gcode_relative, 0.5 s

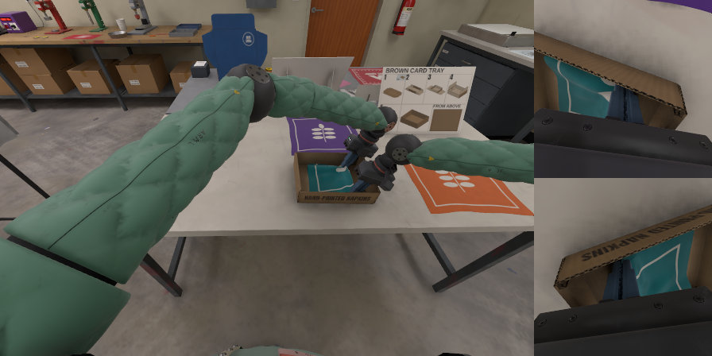R 626 -318 29, 7 36 -93, 2 93 36, 2. L 766 -322 29, -4 36 -93, -2 -93 -36, 2. Base. Head 0 45. Camera 144 -9 586, 70 0 -71, 0 -100 -1

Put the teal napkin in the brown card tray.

T1 G91 G1 X0.7 Y-0.6 Z-1.1 A0.0 B0.0 C0.0 S1.8
T2 G91 G1 X0.6 Y-0.7 Z-0.9 A0.0 B0.0 C0.0 S0.0
